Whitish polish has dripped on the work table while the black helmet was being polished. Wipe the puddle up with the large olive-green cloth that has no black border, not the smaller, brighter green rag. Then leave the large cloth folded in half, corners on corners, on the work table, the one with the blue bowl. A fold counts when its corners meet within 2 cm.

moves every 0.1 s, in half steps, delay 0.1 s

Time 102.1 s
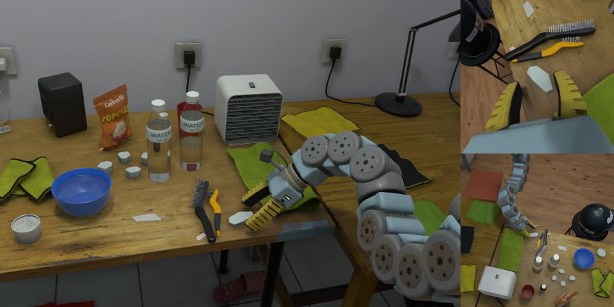C534 R525671446434574494491501600061e584633397

R500512498
hold
hold
R500500500
hold
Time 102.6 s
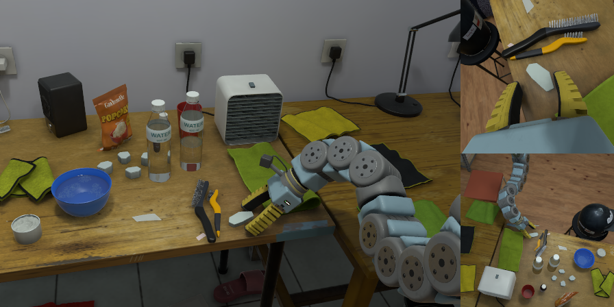C534 R525674446433574494491500600061e585634396

hold
R500500498
R502500496
R504500492
R503500490
R503502484
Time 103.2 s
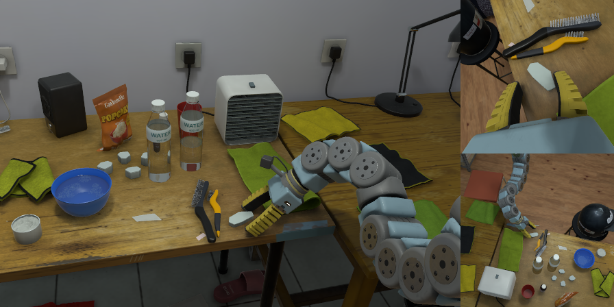C534 R526674445433574494491500600061e585634395

R505502482
R505502482e511504487
R503500488e518504491
R504500492e516502495
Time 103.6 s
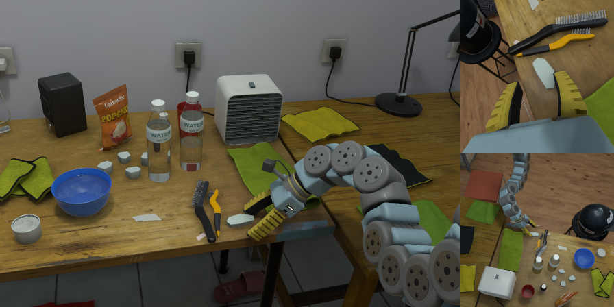C534 R527674442433574494491500600061e587635392

R502500494e514502499
hold
hold
hold
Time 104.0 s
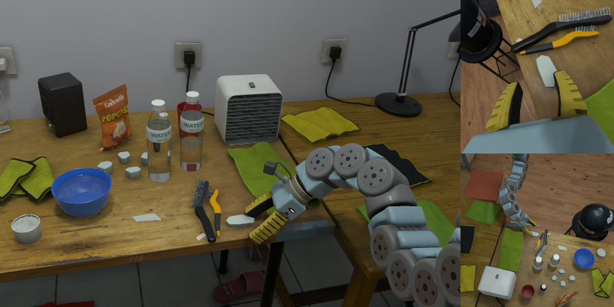C534 R527674440434574494491500600061e590636392

hold
R498496502
R496490504
R496480506e507494512
R492470506e517490519
